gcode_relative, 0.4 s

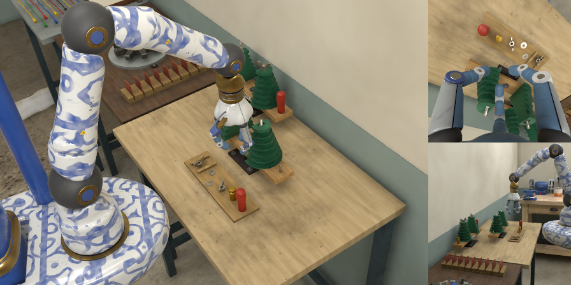R 437 130 163, 1 1 -100, -34 94 1, 39, tips 0 -28 146, 24 13 146, -24 14 147. Base. Camera 257 -822 1040, 10 74 -67, 97 -21 -10

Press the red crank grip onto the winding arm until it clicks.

G91 G1 X-13.1 Y-70.5 Z-45.7 A0.0 B0.0 C0.0 S40.0
